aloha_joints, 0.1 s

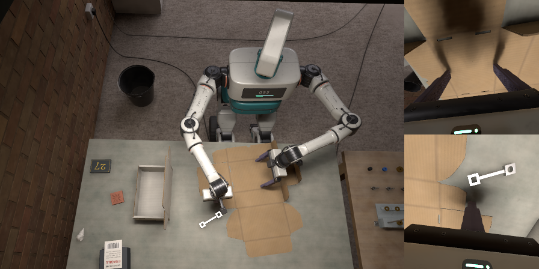R joints 97 25 -93 52 -85 94 -159, 614 -237 26, 0 0 -100, 10 -100 0, 0. L joints 99 25 -95 92 -75 68 -19, 483 -8 28, 4 -37 -93, 99 10 0, 120. Torso joints 203. Base. Camera 895 -317 1518, -39 1 -92, 2 100 1
[1.731, 0.440, -1.656, 1.610, -1.308, 1.184, -0.329, 0.94, 1.694, 0.437, -1.622, 0.903, -1.480, 1.639, -2.773, 0.00, 0.203, 0.000, 0.000, 0.000]

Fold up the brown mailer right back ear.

[1.712, 0.438, -1.666, 1.611, -1.324, 1.167, -0.329, 0.94, 1.680, 0.431, -1.625, 0.894, -1.485, 1.625, -2.786, 0.00, 0.203, 0.000, 0.000, 0.000]
